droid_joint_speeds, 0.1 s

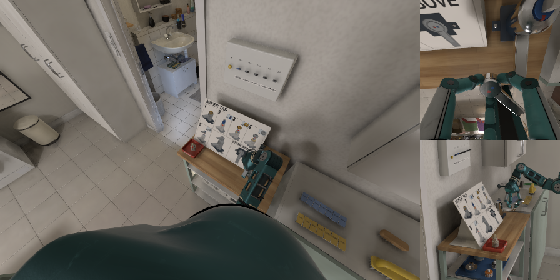R joints 12 13 105 32 -93 134, 481 -24 998, 0 1 -100, -72 -69 0, 32, tips 0 -22 152, 21 12 152, -22 13 152. Torso joints 825. Base. Camera 98 29 1712, 55 23 -80, 39 -92 0

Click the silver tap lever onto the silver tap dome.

[0.09, 0.21, -0.13, -0.26, 0.17, 0.51, 0.88, 0.000, 0.000, 0.000, 0.000, 0.000, 0.000, 0.000, 0.000, 0.000, 0.000, 0.000, 0.000, 0.00]
